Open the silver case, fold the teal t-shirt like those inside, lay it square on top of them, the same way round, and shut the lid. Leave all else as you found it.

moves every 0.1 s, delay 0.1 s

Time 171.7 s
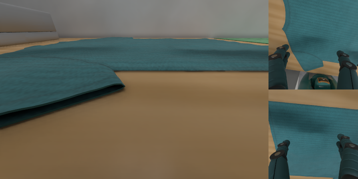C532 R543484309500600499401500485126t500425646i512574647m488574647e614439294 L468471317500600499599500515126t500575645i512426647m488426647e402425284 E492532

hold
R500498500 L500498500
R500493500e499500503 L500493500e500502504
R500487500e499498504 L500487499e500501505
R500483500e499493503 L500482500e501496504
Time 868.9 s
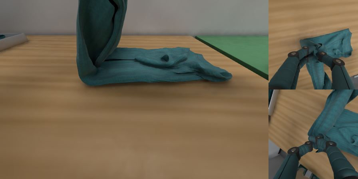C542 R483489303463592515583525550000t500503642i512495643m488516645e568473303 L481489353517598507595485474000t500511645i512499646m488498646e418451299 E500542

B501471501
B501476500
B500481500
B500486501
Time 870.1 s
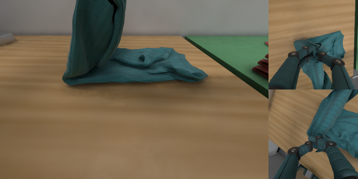C542 R482489303463592515583525550000t500503642i512495643m488516645e568473303 L481489353517598507595485474000t500511645i512499646m488498646e418451299 E500542

hold
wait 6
B500498500
B500492500
B500484500
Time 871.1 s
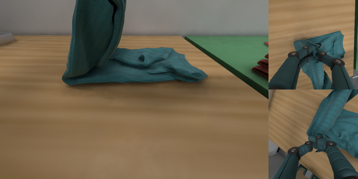C542 R482489303463592515583525550000t500503642i512495643m488516645e568473303 L481489353518598507595485474000t500511645i512499646m488498646e418451299 E500542

B500477499
B500475499
B500479500
B500487500
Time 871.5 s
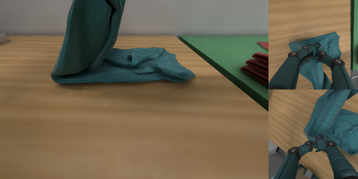C542 R482489303463591515583525550000t500503642i512495643m488516645e567473303 L481489353517598507595485474000t500511645i512499646m488498646e417451299 E500542

hold
hold
hold
hold
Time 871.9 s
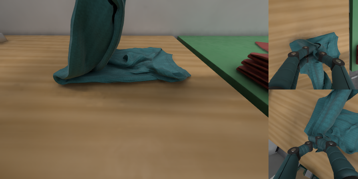C542 R482489303463592515583525550000t500503642i512495643m488516645e568473303 L481489353517598507595485474000t500511645i512499646m488498646e419451299 E500542

hold
hold
hold
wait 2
R503503500 L503503500500499500500
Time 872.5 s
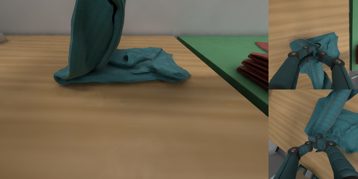C542 R482489303463592515583525550000t500503642i512495643m488516645e568473303 L481489353517598507595485474000t500511645i512499646m488498646e418451299 E500542

R506507500499501501500 L506507500500498501500
R509510500499502502500 L509510500500498501500
R510511500499503502500 L511511500500497501500
R511513500498503502500 L512513500500497502500
